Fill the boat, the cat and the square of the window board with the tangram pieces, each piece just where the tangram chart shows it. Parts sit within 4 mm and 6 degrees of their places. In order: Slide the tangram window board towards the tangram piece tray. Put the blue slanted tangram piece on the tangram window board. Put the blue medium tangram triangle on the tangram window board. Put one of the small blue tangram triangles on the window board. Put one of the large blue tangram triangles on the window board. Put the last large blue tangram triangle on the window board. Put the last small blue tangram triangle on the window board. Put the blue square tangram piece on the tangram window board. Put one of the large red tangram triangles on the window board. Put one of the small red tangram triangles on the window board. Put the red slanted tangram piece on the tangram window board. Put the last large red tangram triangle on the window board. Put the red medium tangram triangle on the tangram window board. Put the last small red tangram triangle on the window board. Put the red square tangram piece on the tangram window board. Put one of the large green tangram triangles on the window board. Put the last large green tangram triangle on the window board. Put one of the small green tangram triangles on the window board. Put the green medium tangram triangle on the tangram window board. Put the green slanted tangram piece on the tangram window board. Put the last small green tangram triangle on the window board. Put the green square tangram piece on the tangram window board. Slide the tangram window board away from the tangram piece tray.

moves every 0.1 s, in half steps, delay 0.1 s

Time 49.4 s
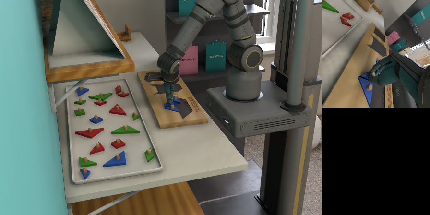C527 R505674616500600500512500599007t513528604i520547605m505547605e554571612

R497510499
R494508496
hold
R494504496
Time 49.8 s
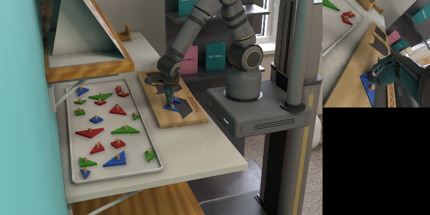C527 R504676616500600500512500599007t513528604i520547605m505547605e553572611

hold
hold
hold
hold
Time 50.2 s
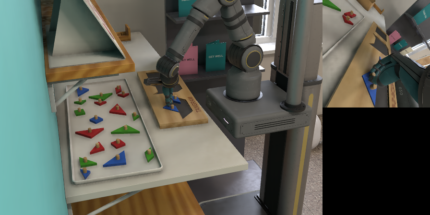C527 R504676615500600500512500599007t513528604i520547605m505547605e552572611

hold
R498500501t500501500
Rt501500500i500500501
R498502501t500499500i500501500m500501500
Rt500498500i500502500m500502500
R498500501t500497500i500503499m500503500
R498496501t500497500i500504500m500504500
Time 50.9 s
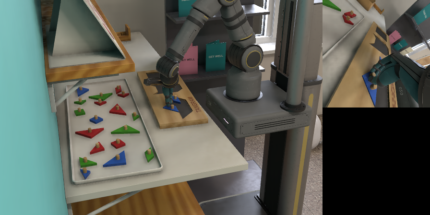C527 R504677615500600500512500599009t513526604i520548605m505548605e552572611

R500486500t500495500i500508500m500508500
R500474500t500497500
R497462495498492501500
R493454490497482499500
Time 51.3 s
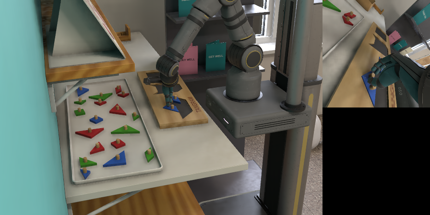C527 R504674615500600500512500599021t512522604i520556605m506556605e554571612

R486454476495458498500
R478462459491434500500
R470472443488410499500
R467482432488394497500
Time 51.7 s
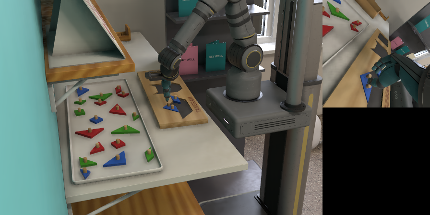C527 R502668612500600498495502600022t513522604i520557605m506557605e559570613

R462490425486384494500
R460496422488382493500
R459498420489382492500
R458498418491384491500
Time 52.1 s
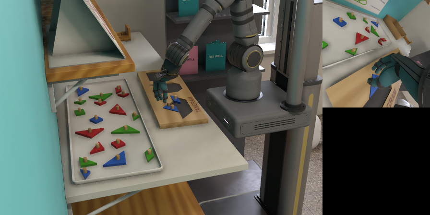C527 R497666601506600493442510581022t513522604i520557605m505557605e565568615

R458500418493386490500
R458500418494390492500
R458500418495394494500
R458498418497398495500
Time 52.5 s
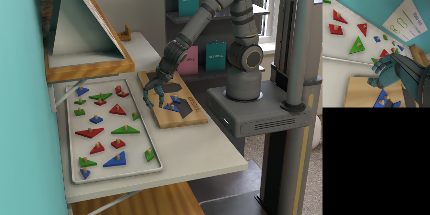C527 R491666589516599496407516533022t513522604i520557605m505557605e564568615

R458498418498402496500
R458500418498406496500
R460500417497412499500
R460500417497416499500
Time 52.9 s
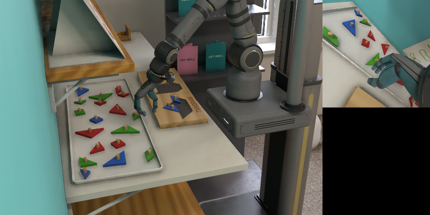C527 R485666576519598505404519481022t513522604i520557605m505557605e557570614

R461500419496422502500e426530512
R463500418495426503500
R461500419494430505500
R463498420494434505500
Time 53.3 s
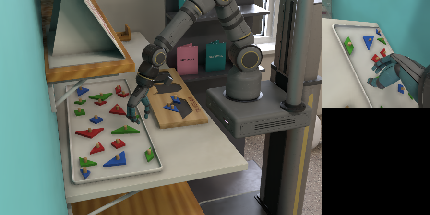C527 R480666564515598512420519443022t513522604i520557605m505557605e546574614

R462498421492438506500
R462498421491442504500
R462500421489446505500
R462500423487448506500
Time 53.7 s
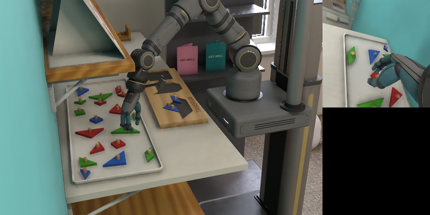C527 R474666551508599513444515419022t513522604i520557605m505557605e535581615

R462504423486452507500
R463508424485454505500
R465516428485458505500
R468522433487464504500
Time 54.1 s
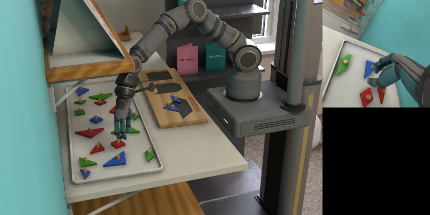C527 R468667539503600508467508406022t513522604i520557605m505557605e525592613

R474528446488472503500
R481528460490478503500
R488524475
R493516486
